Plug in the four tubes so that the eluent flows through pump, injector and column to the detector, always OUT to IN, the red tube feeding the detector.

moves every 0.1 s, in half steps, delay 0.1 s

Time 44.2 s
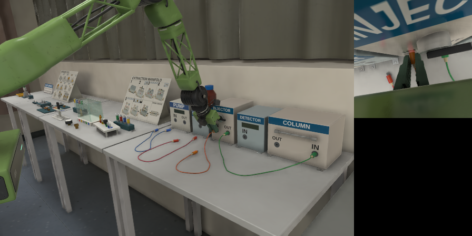C517 R540613553541583539568501427012e477456498

R499500497
hold
hold
R500500500
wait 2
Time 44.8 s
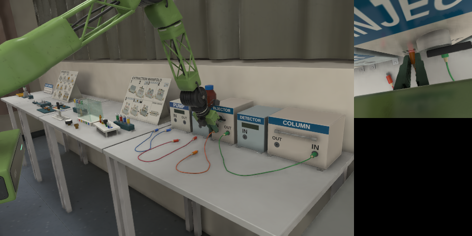C517 R540613553541582539568500427012e477456498

hold
R500500500500500500511
hold
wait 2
R495494496
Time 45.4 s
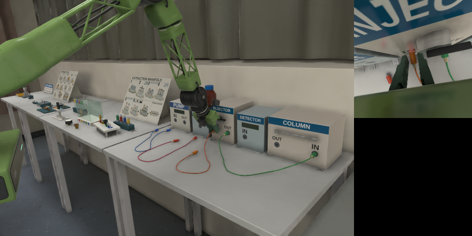C517 R540613553541582539568500427023e477456498

R487480489
R468470489500496500500
R437474502500486500500
R413490520500478500500
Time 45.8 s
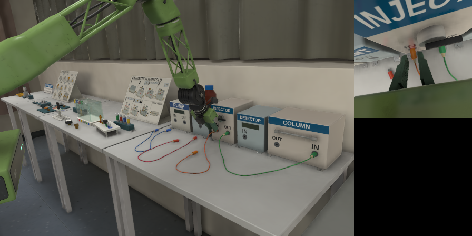C517 R536610552541582540569501428023e475452497

R409512531500474500500
R421522535500476500500
R444520528500484500500
R465512516500490500500
